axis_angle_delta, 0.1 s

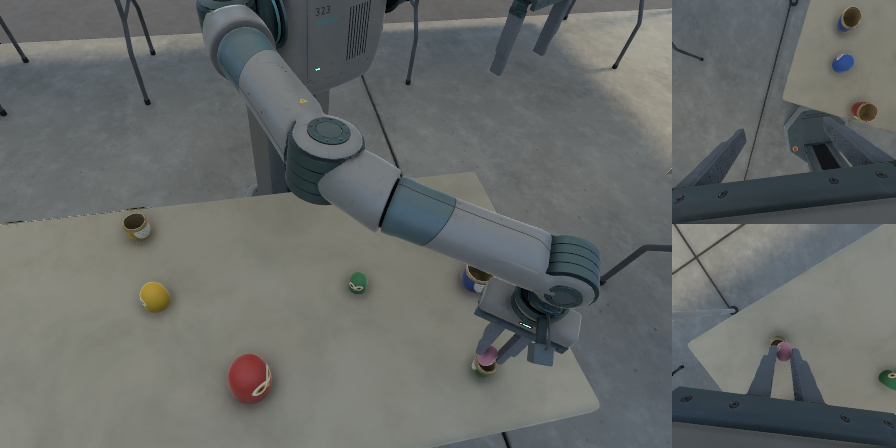R 804 -167 101, 0 -1 -100, -89 -45 0, 23. L 432 228 326, 0 0 -100, 0 -100 0, 128. Base. Camera 841 -566 790, -47 39 -79, 59 81 5

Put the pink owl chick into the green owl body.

right position: 0.1 0.3 -0.3; gripper: 1.7
left position: 0.0 0.0 0.0
base: 0.0 0.0 0.0
